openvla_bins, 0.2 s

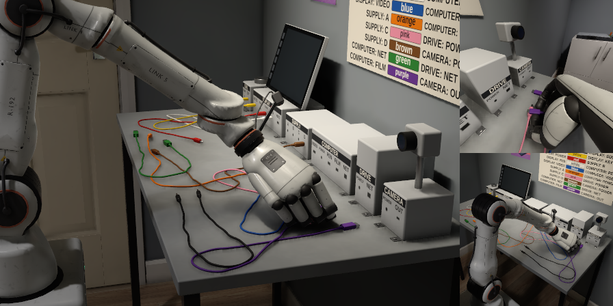R 183 125 1308, 49 71 50, 45 29 -85, 4, tips 25 48 154, 25 86 156, 9 61 105, -14 57 94, -31 55 84. Base. Camera 1327, -1 -95 -31

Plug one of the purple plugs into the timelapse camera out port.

128 128 128 128 128 128 0 128 132 128 129 124 128 128 128 128 128 128 128 128 128 128 128 128 128
